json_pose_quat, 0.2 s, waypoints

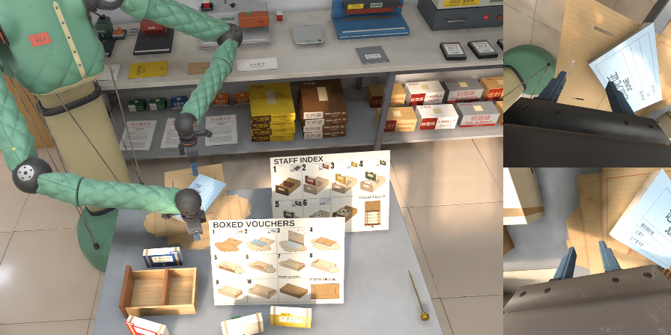R 816 133 61, -15 6 -99, -94 31 16, 43. L 528 283 68, 10 -6 -99, 94 -31 12, 74. Base. Camera 1770 -182 1372, -60 36 -72, 56 83 -5
{"right": {"position": [0.816, 0.133, 0.061], "rotation": [0.044, 0.585, -0.807, -0.068], "gripper": 0.043}, "left": {"position": [0.528, 0.283, 0.068], "rotation": [0.057, 0.808, 0.586, 0.023], "gripper": 0.074}, "base": [0.000, 0.000, 0.000]}

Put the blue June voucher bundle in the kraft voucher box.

{"right": {"position": [0.796, 0.155, 0.066], "rotation": [0.068, 0.641, -0.758, -0.100]}, "left": {"position": [0.543, 0.269, 0.072], "rotation": [0.080, 0.761, 0.643, 0.032]}}
